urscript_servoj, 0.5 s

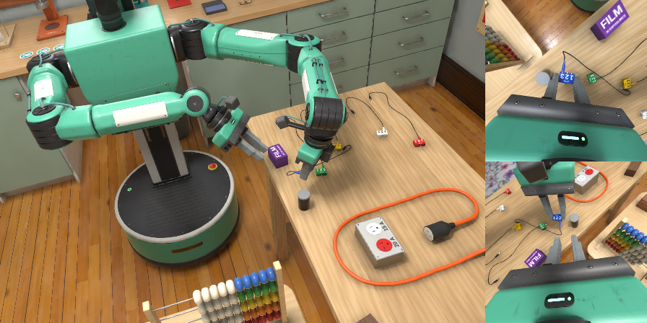R joints 98 -6 -89 75 -110 50 -142, 631 306 148, 44 60 -66, 81 -59 0, 22. L joints 92 47 -82 64 99 -106 62, 681 413 87, -17 -15 -97, -68 73 1, 29. Torso joints 461. Camera 1390 143 856, -72 11 -69, 26 96 -12
servoj([1.7078, -0.1117, -1.5593, 1.3136, -1.9193, 0.8730, -2.4807]) # right
rq_move(205) # right
servoj([1.6137, 0.8214, -1.4388, 1.1193, 1.7245, -1.8464, 1.0908]) # left
rq_move(187) # left
set_torso([0.461])

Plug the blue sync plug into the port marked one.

servoj([1.6458, -0.2164, -1.5885, 1.1278, -1.9174, 0.8066, -2.5627]) # right
servoj([1.5979, 0.8439, -1.4164, 1.1911, 1.7439, -1.7968, 1.3362]) # left
rq_move(255) # left
set_torso([0.462])
